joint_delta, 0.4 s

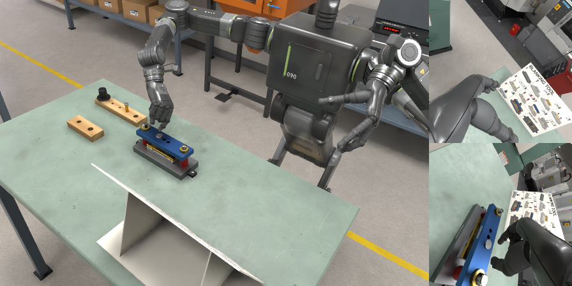R joints 100 79 -106 108 111 -44 -68, 451 -321 134, 40 -8 -91, 18 98 0, 17, tips 15 25 124, 15 68 126, 6 44 65, -10 41 58, -22 41 52. L joints 69 59 -25 138 69 -103 144, 405 215 370, 57 -68 -47, -55 -73 40, 96, tips 15 12 123, 21 -106 124, 4 -106 125, -13 -107 122, -28 -104 102. Torso joints 346. Base. Camera 1087 369 816, -63 -45 -63, -61 79 5

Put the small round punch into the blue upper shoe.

R497578536444505449431504t501497500i500503500m500499508r500499505l501498506 B500500500
